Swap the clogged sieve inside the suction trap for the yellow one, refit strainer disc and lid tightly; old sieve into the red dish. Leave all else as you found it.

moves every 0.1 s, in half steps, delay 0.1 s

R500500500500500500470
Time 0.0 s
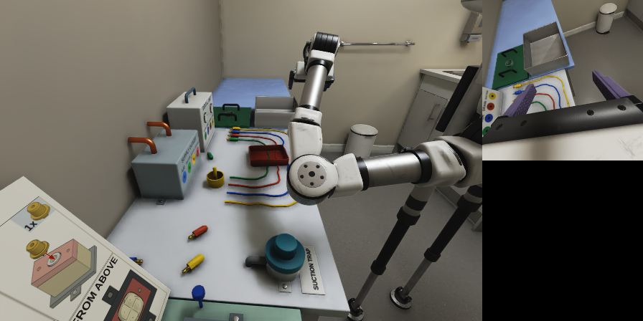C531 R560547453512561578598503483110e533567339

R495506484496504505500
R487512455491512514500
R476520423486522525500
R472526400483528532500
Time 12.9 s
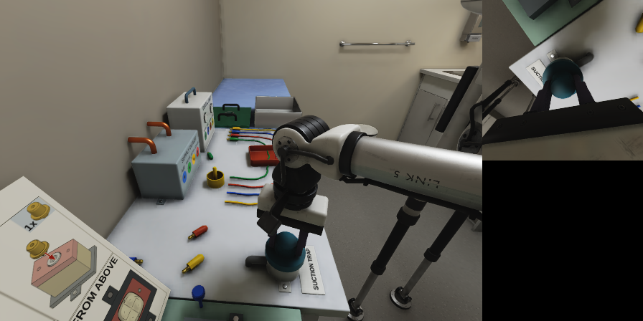C531 R520593319500600500404500529041e587524259

R500494500500380500500
R500494500500388500500
R500494500500428500500
R500494500500470500500
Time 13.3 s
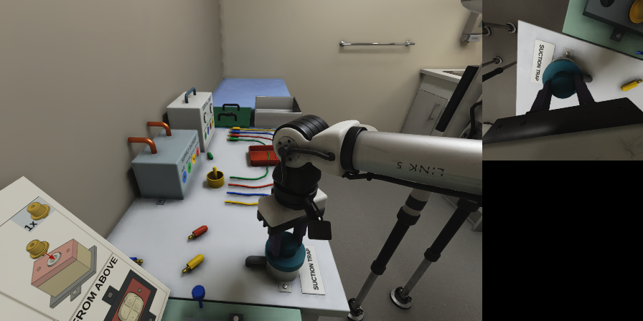C531 R521593319500600500412500452041e588518261

hold
hold
R500494500500500500511
hold
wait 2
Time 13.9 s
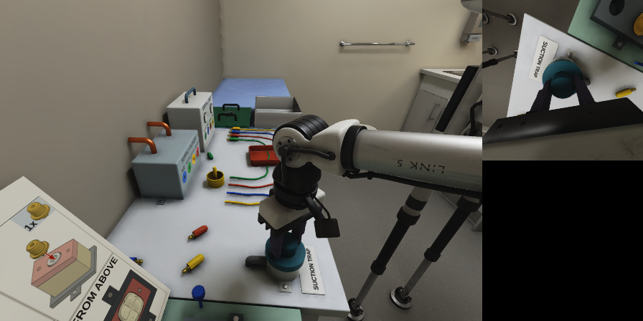C531 R521593319500600500415500447041e588517261

hold
R500500500
R500502500500508500500
R500504500500544500500
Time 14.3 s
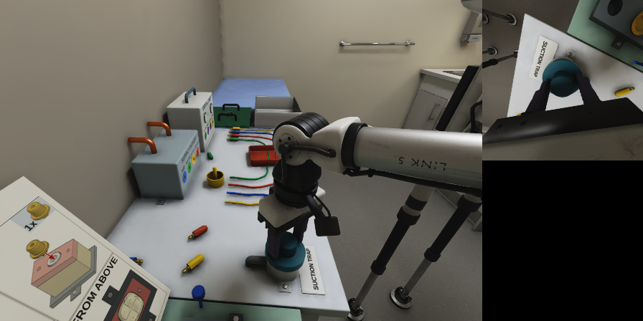C531 R520592319500600500415500447052e588517261

R502506499500582500500
R500506500500604500500
R501504502500608500500e496534491
R501500502500610500500
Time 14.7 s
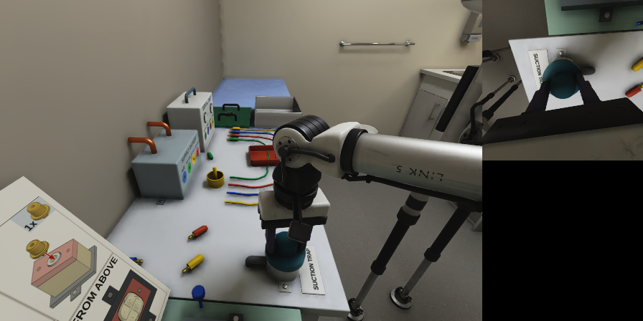C531 R520593319500600500400500501052e588521260

R500500500500610500500
R500500500500608500500
R500500500498608501500
R500500500498610501500e496528495
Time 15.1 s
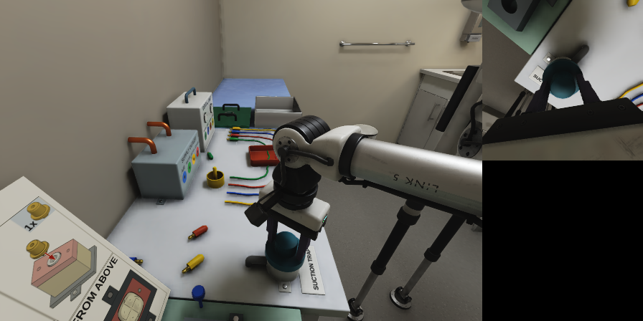C531 R521593319500600500429500570052e587526258

R500500500499610498500
R500500500499610498500
R500500500500608500500
R500500500500608500500
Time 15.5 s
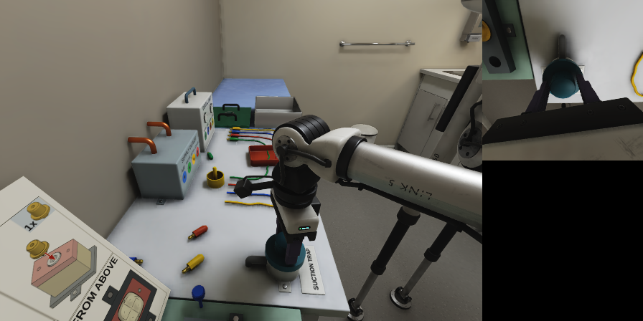C531 R520593319500600500498500600052e586531257

R500500500500610500500
R500500500500610500500
R500500500500610500500e499526496
R500500500500610500500
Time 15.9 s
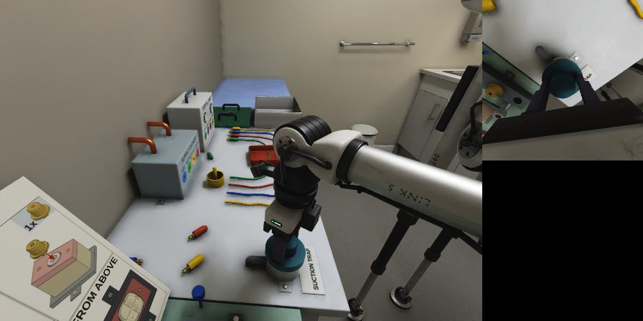C531 R520593319500600500567500574052e586535257

R501500502499610498500
R500500500499608498500
R500500500500608500500
R500500500500610500500
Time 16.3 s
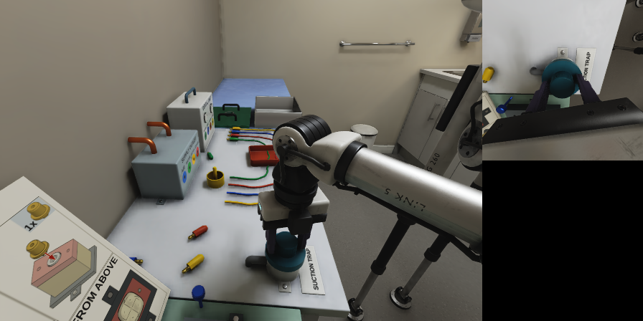C531 R521593319500600500600500507052e585539257

R500500500500610500500
R500500500500610500500
R500500500500602500478e498516501
R500500500500566500500
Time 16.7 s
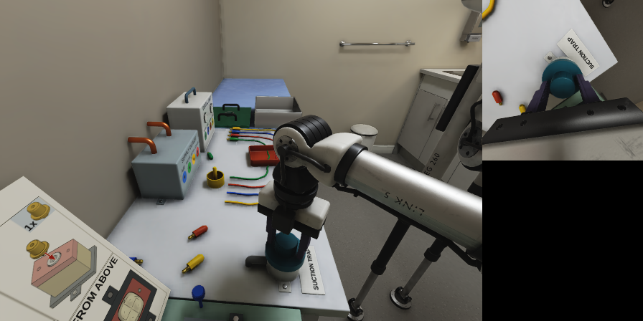C531 R520593319500600500576500435052e585541256

hold
R500498500500504500500
hold
hold
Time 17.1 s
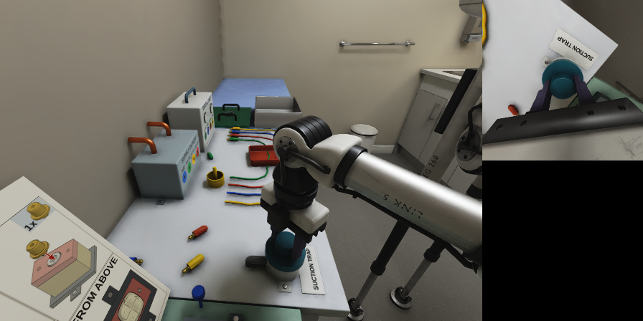C531 R521593319500600500562500421042e585543256

R500498500500492500500
R500496500500454500500
R500496500500410500500
R500496500500386500500e500486500
R500494500500382500500
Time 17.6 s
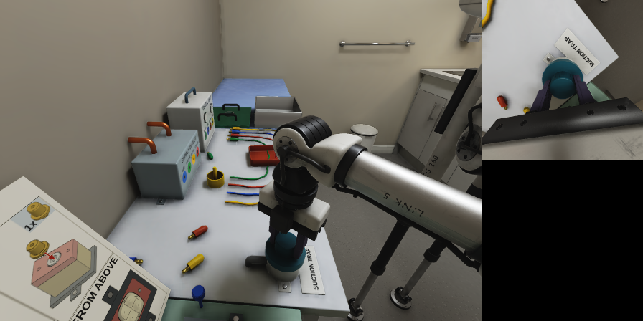C531 R520593319500600500583500444042e585541256

R502494499500382500500
R502494499500380500500
R502492499500380500500
R502492499500382500500
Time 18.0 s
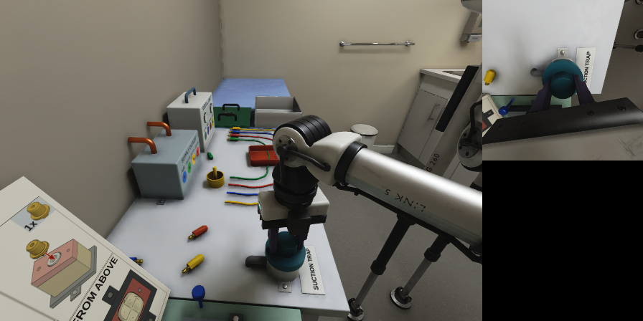C531 R520593319500600500597500523042e586538257

R502492499500382500500
R502492499500380500500
R502492499500380500500e504480502
R502492499500380500500e504482502
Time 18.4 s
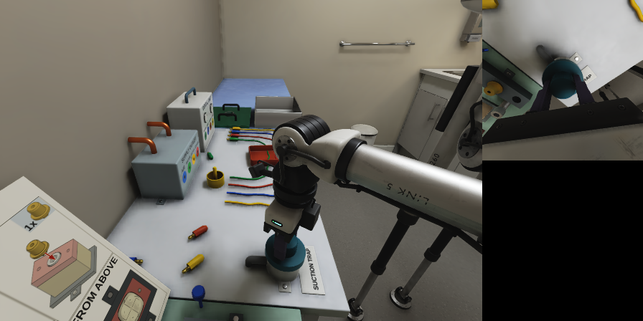C531 R520593319500600500549500587042e586534257

R502492499500382500500
R500498500500382500500
R500500500500380500500
R500500500500380500500
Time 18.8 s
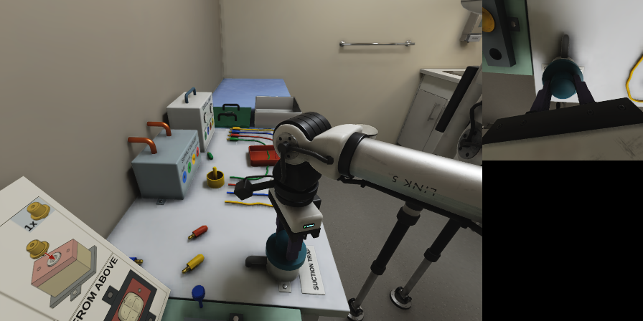C531 R521592319500600500468500595042e587529258

R500498500500382500500
R500498500500382500500e502474506
R500498500500380500500
R500498500500380500500
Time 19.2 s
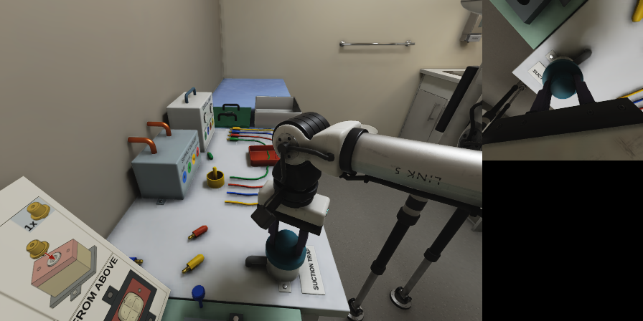C531 R521592319501600500408500540042e587523259

R500498500498382501500
R500498500500390500500
R500498500501428502500
R500500500501468502500
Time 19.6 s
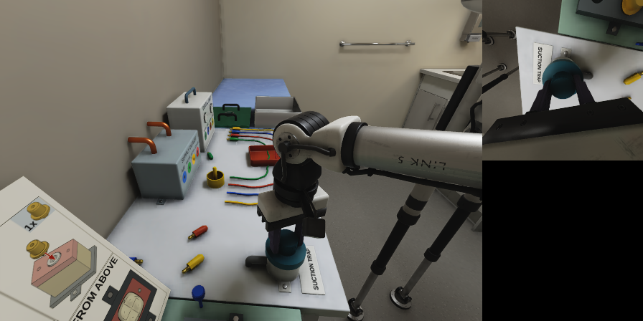C531 R521592319500600500408500461042e588516261

R500500500500494500500
hold
R500496500
R500484500
